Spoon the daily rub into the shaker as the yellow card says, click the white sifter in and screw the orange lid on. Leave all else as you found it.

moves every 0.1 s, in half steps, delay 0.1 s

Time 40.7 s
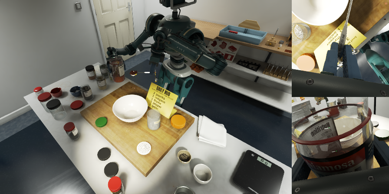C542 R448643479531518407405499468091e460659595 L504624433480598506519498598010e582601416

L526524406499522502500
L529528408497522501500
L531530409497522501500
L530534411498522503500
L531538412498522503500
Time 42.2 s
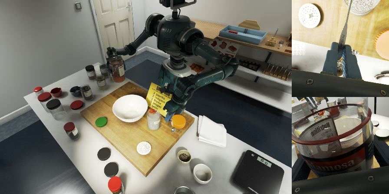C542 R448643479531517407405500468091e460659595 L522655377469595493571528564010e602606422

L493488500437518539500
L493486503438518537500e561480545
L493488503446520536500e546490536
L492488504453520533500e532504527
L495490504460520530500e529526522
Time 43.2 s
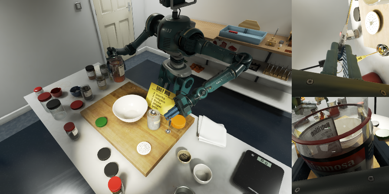C542 R448643479531518407405500468091e460659595 L519651377416529454540590484010e626614439

L498492503458524532500e487566508
L499492504467518526500
L498494506475516519500e483508486
L498494506480514515500e475446456
L499494502480514515500e458414437
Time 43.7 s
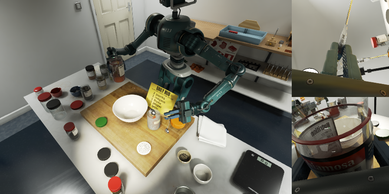C542 R448643479531518407405500468091e460659595 L518650378405494468511586450010e624628441

L497496501478514519500
L499494502470516526500
L500494507464520531500
L499494509461524532500e381494447
L498494511462524530500e394522463
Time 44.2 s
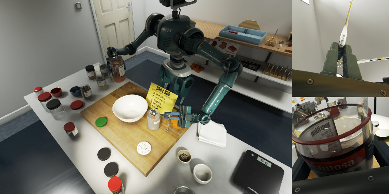C542 R448643479531517407405500468091e460659595 L518648379406470488486570430010e603609423

R500498500 L500498510475516522500e433530481
L500498507493506510500e482512498
L499498497514492490500
L498500492534480472500
L500502490548472462500
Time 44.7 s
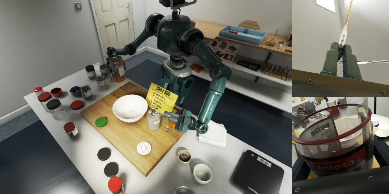C542 R447643479531518407405500468091e460659595 L518648380409458501472558423010e592612419

Re500500500 L501504491556468458500e624482563
L501504491557466456500e604482564
L503506492556466454500e583484559
L503504495553468459500
L506504499538478470500
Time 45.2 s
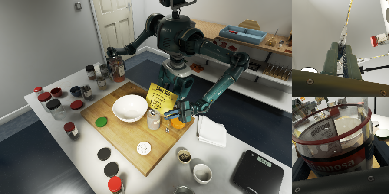C542 R448643479531517407405500468091e460659595 L518649377407503463519589458010e620607434

L503504502521488483500
Re500500500 L506502499514494490500e516536519
L503500499513494492500e516562523
L501500498511492491500
L498502503511494491500e501550513
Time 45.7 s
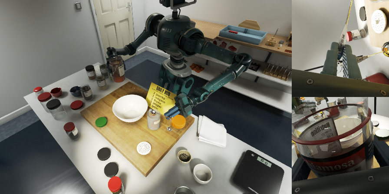C542 R448643479531518407405500468091e460659594 L519649377416528454539590483010e627614440

L502502501511494491500
L503502499513492492500
L502502501513492492500
L502500501511494491500e496490492
L499492504518488488500e491478484
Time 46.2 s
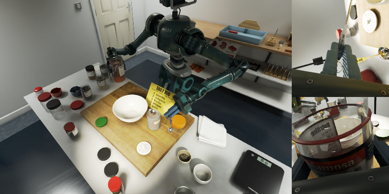C542 R448643479531517407405500468091e460659595 L519650377421540453547588496010e626622442

L494476513534476482500
L483456525541468482500
L468442543538466487500
L454440563533466494500
L444444578531464497500
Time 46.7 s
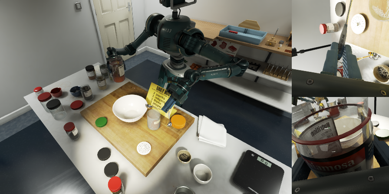C542 R448643479531517407405500468091e460659594 L516642382439562452555578530010e620616434

L439454589531464497500
L440462597530466499500
L446468603530468499500
L451472610530468499500e402430469
L458474614530468499500
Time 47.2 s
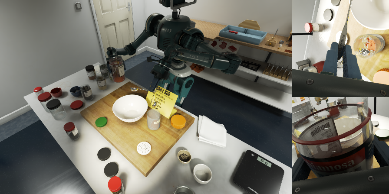C542 R448643479531517407405500468091e460659594 L501630406456577453541563565010e598602420

L463478618527468499500
L470482621527470499500
L478484623527470499500e408438510
L484486625528470498500e416432520
L490488627528470498500e421436526
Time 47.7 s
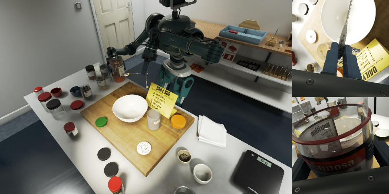C542 R448643479531518407405500468091e460659594 L492623438469587462519545588010e571584419

L496492604524476500500e440456524
L499496555
L500500514
hold
hold
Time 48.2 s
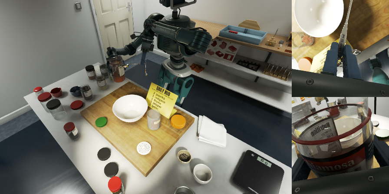C542 R448643479531517407405500468091e460659595 L490622458475592471504531595010e559574423

hold
R500498500499500502500 L504498554510488500500
R502498501498500506500 L510496606523474499500
R502496504494500515500 L514496631526470498500
R503494502492500526500 L520502630526470498500e442460542
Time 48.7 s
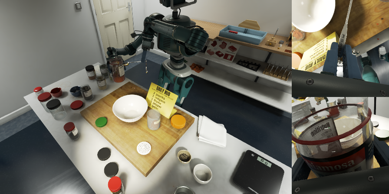C542 R448643479531518407405498468091e460659595 L491621469478595476495524597010e553571426

R504492501488500535500 L527512620527472499500e452464542
R506494502485500543500 L528518607527472499500
R506496502484500545500 L522520581521478498500
R504500501485500546500 L515518552514486497500
R504502501485500546500 L507512525508494498500
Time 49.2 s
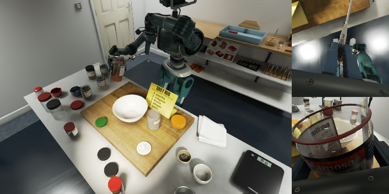C542 R449642479525516405412463471091e462661597 L497624498483598491471503596010e540563436

R504504501484500547500 L503504507504498501500
R509502504483500546500
R513500506484500545500e509508516 L500500500
R515498506485500546500 L499502502
R515492506484500547500 L496502499499500497500
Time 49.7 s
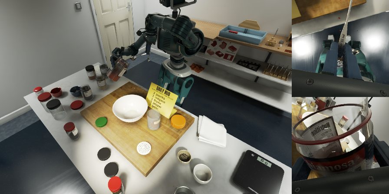C542 R451643480519511402436426479091e465663600 L498626501484599495468500595010e539563437

R511482502484498547500 L492506497502500494500
R503474499483498549500 L489510495503500492500
R492468497482500551500 L485512494503500492500
R491468496483500549500 L478514492502500494500
R492468497484500547500 L470518491499500502500
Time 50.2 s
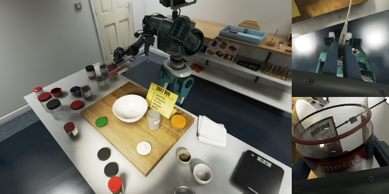C542 R452638481516505401475403492091e465664601 L496628500489599496468500595010e536565436

R494470498485500543500 L460522487496500512500
R497472501487500537500 L451524483494500520500
R500476500488500531500 L445524481491500523500e492500504
R500484500492500522500 L446522483492500526500
R500490500496500512500 L449518482492500526500
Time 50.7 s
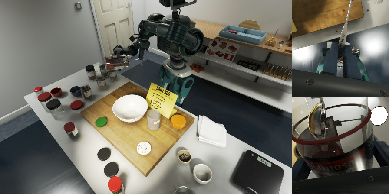C542 R451630480515498401512401504091e464663599 L485634497479597493468500595010e533568437

R500496500498500506500 L455518484493500524500
L460516487491500523500
R500502500501500496500 L470514491494500520500
R502504501504500491500 L477508494496500512500
R502514501506500480500 L486500495501500498500
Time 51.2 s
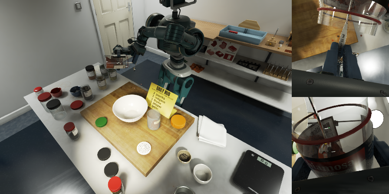C542 R451629480515497401517402506091e464663599 L473639493458590486468500595010e531569437

R502520501509500472500 L497492498504500483500
R502526501512500465500 L509488501508500474500
R503528499513500460500 L520486506510500471500
R504530501513500460500 L531488512510500475500e503494502
R506526502513500463500 L541488514505500482500
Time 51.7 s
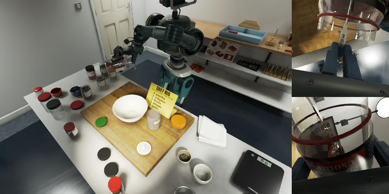C542 R451635480515502401489401496091e465664600 L473637493472596491468500595010e530570437

R508522503511500466500 L551484518504500488500
R508520503510500471500 L558478521504500491500
R506516502509500477500 L566470521502500494500
R503510502505500482500 L567466522
R503506502505500486500 L561468520
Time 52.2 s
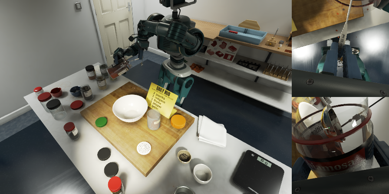C542 R453641481517508402461409486091e466665601 L487631498483598494468500595010e534567437

R504506501504500491500 L549476517
R503504499502500494500 L529484510e515484503
L514492505e509488504
hold
hold
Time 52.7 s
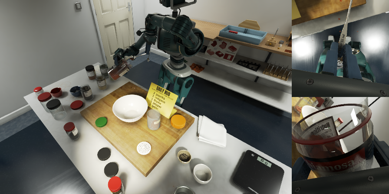C542 R454643481517509402453413484091e466665601 L498626501483598494468500595010e539562437

L500498500
hold
hold
R500494500497500508500 L498502499501500498500
R498486499495500518500 L494506498502500497500
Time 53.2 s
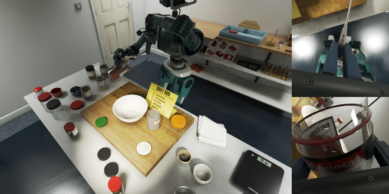C542 R454643481517509402453413484091e467665601 L498625501483598494468500595010e539562437

R494476498490500532500 L488510496503500492500
R491470499486500541500 L483512496502500489500
R489466498483500546500 L477514491
R492466497483500546500 L469518488500500500500
R495468497484500545500 L459522486499500509500
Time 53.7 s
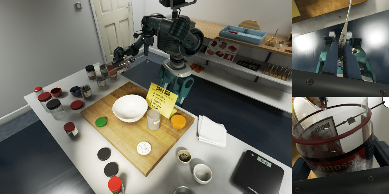C542 R452637480515504401481402493091e465664600 L495628500490599496468500595010e536565437

R497472498486500541500 L448522484495500518500
R497478501489500534500 L442522482494500520500
R499482502491500523500 L440518481494500520500
R500488500495500514500 L442514479493500517500e489504505
L446510483494500515500e489502505
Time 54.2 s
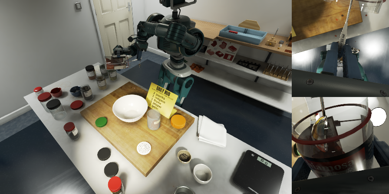C542 R451630480515497401514401505091e465664599 L481634495477597492468500595010e532569437

L456510487495500518500e493502503
L466512489495500518500
R502502501501500496500 L477510491495500514500
R502506501504500488500 L483506493
R502514501506500480500 L492500497502500497500
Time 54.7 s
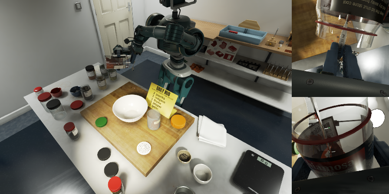C542 R451630480515497401515401505091e464663599 L470637492463592487468500595010e530569438

R502520501509500472500 L502496501505500486500
R502526501512500465500e499498509 L517494507505500482500
R502528501513500463500 L529492510506500480500
R504528501513500460500 L545488516507500483500
R509526501513500460500 L555486519506500485500
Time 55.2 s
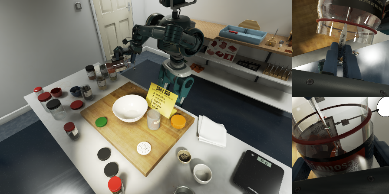C542 R451635480515502401488401496091e465663600 L472636493474596491468500595010e530570438

R508524503512500465500 L566482521504500488500e518482498
R505518503509500472500 L569476523502500489500e523476499
R506514502508500478500 L569468523e527476499
R506510502506500485500 L567466522e529476500
R504506501505500489500 L555472519e526478501
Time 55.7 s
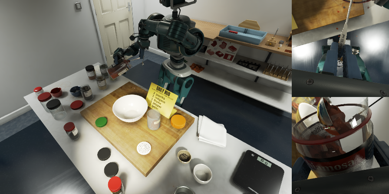C542 R453641481517508402459410486091e466664601 L489630498483598494468500595010e535566437

R502504501503500492500 L541480514
R500502500501500496500 L522488508
L508494503
hold
hold
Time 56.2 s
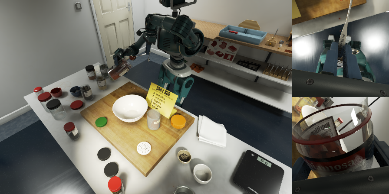C542 R454643481517509402453413484091e466665602 L498626501484598494468500595010e539562437

hold
R497500501502500494500 L501492488500504500500
R494500498506500485500 L499482473500508500500
R489498495508500474500 L498476450501512503500
R485498494512500465500 L498474428501516503500
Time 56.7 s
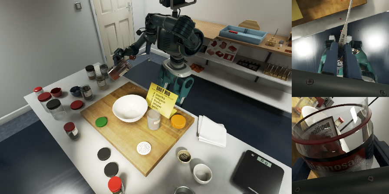C542 R453643481518510402448416482091e465664601 L498624499484599495471500596010e542563435

R483498493514500459500 L498480411499520502500
R486496495513500456500 L499486402499522502500
R492496497515500454500 L503494400499520502500e576548460
R496494499516502455500 L509498399499520502500e578546468
R497496501516500455500 L509502399499520502500e573548475
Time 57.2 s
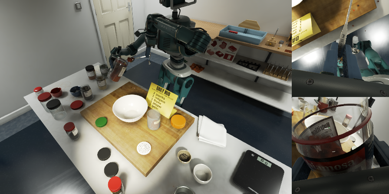C542 R449642479523514404421445473091e462661598 L498619476481598499488499599010e560575423

R496500499515500454500 L510504400499522502500e569548482
R494502498515500454500 L512508401499522502500
R494504498515500457500 L515508401499520502500
R496504499512500465500 L516510402496520502500
R498504499508500474500 L518514403496522502500
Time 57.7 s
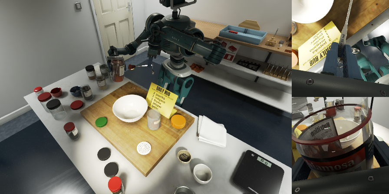C542 R448643479529517406406486468091e460659596 L501621449480598503508498600010e578588418

R498502499505500486500 L521516403499522502500
R500500500502500494500 L522518404499522502500
R500500500 L524520405499522502500
L526524406499522502500
L527526407499522502500
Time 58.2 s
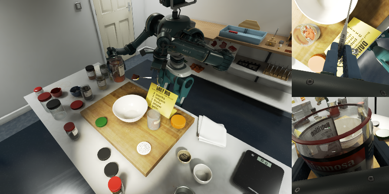C542 R448643479531517407405500468091e460659595 L507626423480598507528498596010e589597418

L531530409499522502500
L531534412499522502500
L532536415496522502500
L532542418496522502500
L533550421499522502500
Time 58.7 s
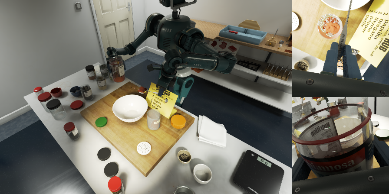C542 R448643479531517407405500468091e460659595 L515634399480597512547499588010e593601419

L529560426499524502500e494500498
L525566435496524502500
L515562450488524506500
L507556466478522511500
L499534477462522520500
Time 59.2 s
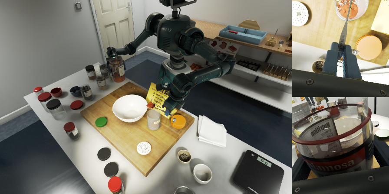C542 R448643479531517407405500468091e460658595 L523650381481597513565503576010e593602419

L493514485448520530500
L491498492441520537500e585528542
L492490497438520537500e587534550
L493488500437520539500e582532554
L492486502437520539500e572526554
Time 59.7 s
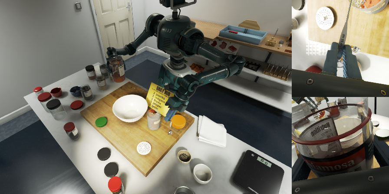C542 R448643479531517407405500468091e459659595 L521655377455586475570551550010e611608427

L493488503440522541500e563522553
L492490504442526542500e550522547
L493490503443528544500e534520535
L493488503444532542500
L493488503446534543500e499514502
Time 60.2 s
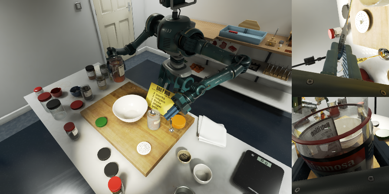C542 R448643479531517407405500468091e459659595 L519652377422540452548588496010e626615439

L495488504446532543500e483516486
L497488505452528538500
L498490506461524532500
L497490508462524530500
L498490506462522530500
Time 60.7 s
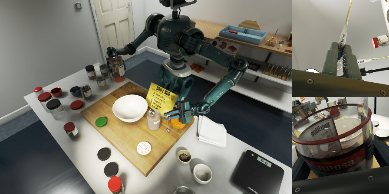C542 R448643479531517407405500468091e460659595 L518650378405491470509585448010e621617435

L501492506462522530500
L500494507462522530500
L499492509464522531500e390514458
L499496509472520527500e418528478
Le466522493
